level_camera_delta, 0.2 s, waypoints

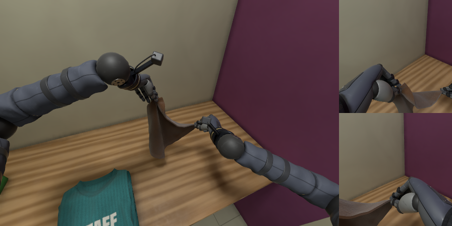R 127 444 419, -51 70 49, 53 -20 83, 0, tips 16 44 124, 22 51 126, 3 44 124, -13 47 121, -28 49 109. L -57 297 424, 36 93 10, 12 6 -99, 0, tips 18 -40 124, 22 -51 126, 3 -47 125, -13 -47 122, -28 -49 109. Base. Head 0 41. Camera 702, 0 66 75, 100 0 0

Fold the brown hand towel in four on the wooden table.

R511488492496495490500t504537477i495475487m502492495r500501500l500501500 L498511494500504494500t502462478i496525487m502512493r500500500l500500500 B500500500
